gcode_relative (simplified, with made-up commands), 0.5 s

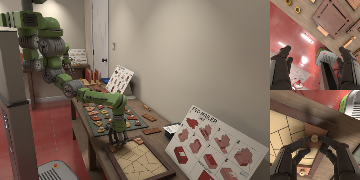R 226 -632 38, 0 0 -100, -5 100 0, 27, tips 18 -22 146, 18 22 146, -18 21 146, -18 -21 146. L 459 462 207, 0 0 -100, 34 -94 0, 126, tips 18 74 147, 18 -74 147, -18 -74 147, -18 74 147. Base. Camera -355 -1323 640, 68 67 -30, 71 -70 4

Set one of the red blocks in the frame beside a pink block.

T1 G91 G1 X11.2 Y18.4 Z31.6 A0.0 B0.0 C0.0 S30.5
T1 M100 (thumb) 0.0 -2.0 0.0
T1 M100 (middle) 0.0 1.9 0.1
T1 M100 (ring) 0.0 -1.9 0.0
